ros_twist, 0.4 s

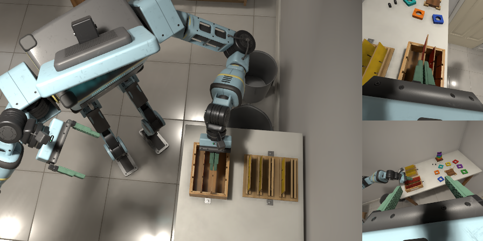R 374 -190 505, 67 53 -52, 63 -78 2, 110. L 529 133 113, 51 -47 -72, -68 -74 0, 2. Base. Camera 812 -127 1533, -33 18 -93, 59 80 -5

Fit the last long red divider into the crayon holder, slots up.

right_twist: {linear: {x: 0.000, y: 0.000, z: 0.000}, angular: {x: 0.00, y: 0.00, z: 0.00}}
right_gripper: {position: 0.110}
left_twist: {linear: {x: -0.005, y: 0.004, z: -0.066}, angular: {x: -0.06, y: -0.06, z: 0.00}}
left_gripper: {position: 0.000}
cmd_vel: {linear: {x: 0.000, y: 0.000}, angular: {z: 0.000}}
